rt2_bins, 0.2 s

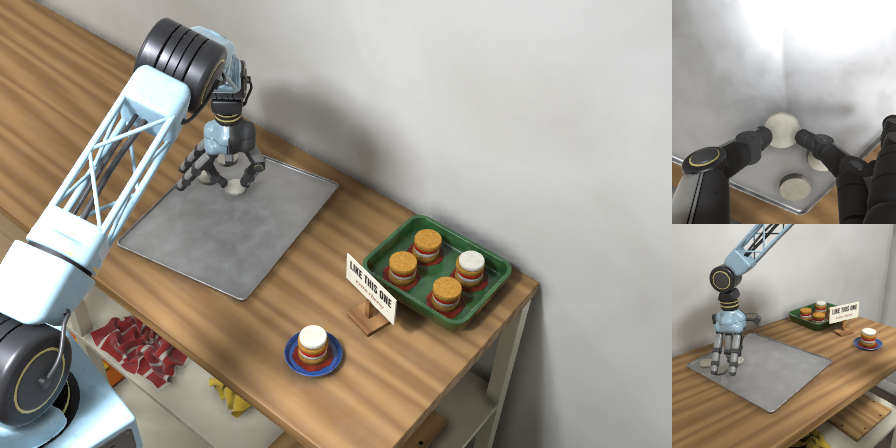R 731 473 895, -1 1 -100, -78 63 1, 27, tips 0 -27 175, 30 117 163, 0 24 178, -30 117 163. Base. Camera -40 -786 2195, 46 54 -70, 76 -64 1

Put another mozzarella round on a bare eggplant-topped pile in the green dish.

0 129 127 142 128 128 128 235 128 128 128 128 127 130 128 128 128 128 126 130 128 128 128
